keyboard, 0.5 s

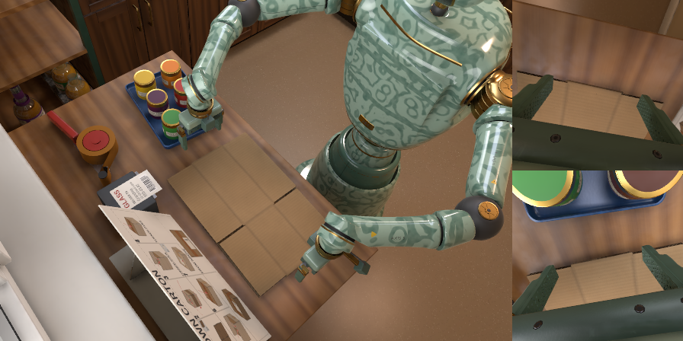R -71 972 690, 0 100 1, 77 -1 64, 110. L 241 967 317, -1 100 1, -76 0 -64, 110. Base. Camera 1054, 8 86 51, 100 -9 0

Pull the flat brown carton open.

R> d2 f37 s1 x37 L> a1 f36 w1 x34
